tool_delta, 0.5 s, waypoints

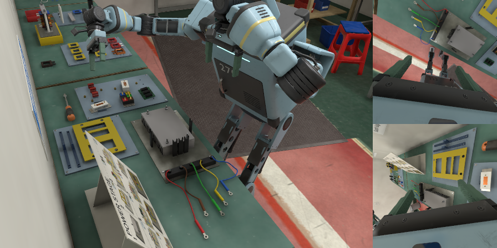R -345 645 1235, 13 68 -72, -53 66 53, 110. L 131 495 961, 0 100 0, -65 0 76, 110. Base. Camera 911, 2 61 79, 100 -3 0

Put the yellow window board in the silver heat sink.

R487466652448459508500 L499500500500500500500 B500500500
